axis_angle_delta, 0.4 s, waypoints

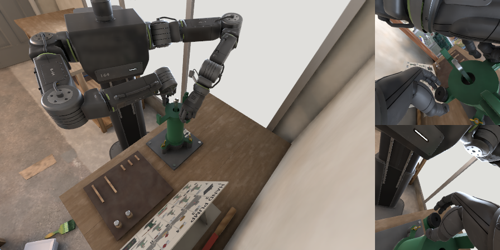R 275 145 289, 0 0 -100, -87 50 0, 42, tips 12 12 104, 20 67 106, 5 67 105, -8 33 55, -18 33 50. L 403 191 288, 0 0 -100, -41 91 0, 42, tips 12 -12 104, 20 -66 105, 5 -66 105, -8 -34 55, -18 -33 50. Base. Camera 832 -77 839, -54 34 -77, 46 89 7

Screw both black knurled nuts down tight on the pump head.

right position: 0.0 0.0 -0.1; rotation: 0.49 -0.87 -0.11 0.1; gripper: 3.6; thumb: 0.0 0.5 0.0; index: 0.0 -0.6 0.0; middle: 0.0 -0.5 0.0; ring: 0.0 0.0 0.0; little: 0.0 0.0 0.0
left position: 0.0 0.0 0.0; rotation: 0.76 -0.63 0.17 0.1; gripper: 3.5; thumb: 0.0 -0.7 0.0; index: 0.0 0.5 0.0; middle: 0.0 0.6 0.0; ring: 0.0 0.0 0.0; little: 0.0 0.0 0.0
base: 0.0 0.0 0.0
